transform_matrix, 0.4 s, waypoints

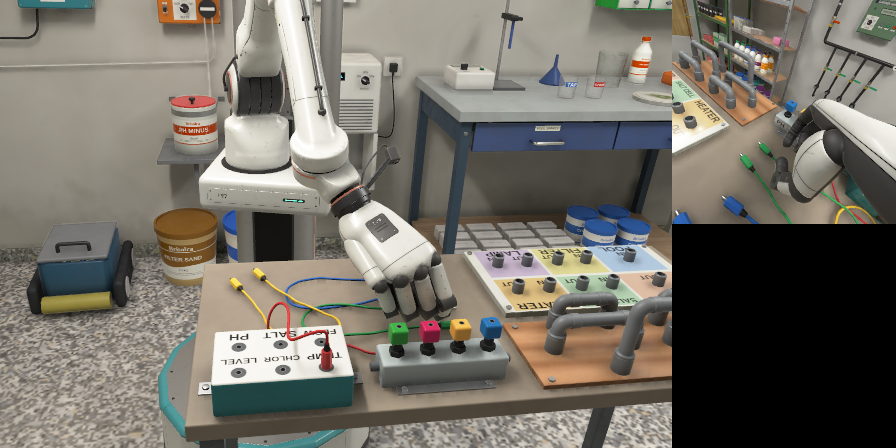R 582 376 38, -12 33 -94, 82 57 10, 10, tips 24 44 155, 25 89 157, 9 62 105, -14 57 93, -30 55 85. Base. Camera 1348 288 547, -90 -7 -43, -9 100 3
matrix: -0.564 0.818 -0.117 0.582 0.753 0.567 0.334 0.376 0.339 0.100 -0.935 0.038; gripper: 0.010; thumb: 0.024 0.044 0.155; index: 0.025 0.089 0.157; middle: 0.009 0.062 0.105; ring: -0.014 0.057 0.093; little: -0.030 0.055 0.085
base: 0.000 0.000 0.000

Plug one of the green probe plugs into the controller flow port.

matrix: -0.564 0.818 -0.117 0.577 0.753 0.567 0.333 0.394 0.339 0.099 -0.935 0.028; index: 0.024 0.089 0.157
